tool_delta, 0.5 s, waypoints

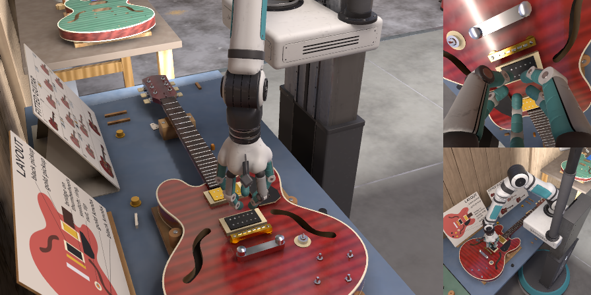R 29 670 799, 0 100 -1, -58 1 82, 28, tips 0 -22 146, 21 -7 146, 13 18 146, -13 18 147, -21 -7 146. Base. Camera 802, -2 56 83, 100 3 0

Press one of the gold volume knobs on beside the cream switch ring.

R584674502499499495501t500500500i500500500m500500500r499500500l500500500 B500500500
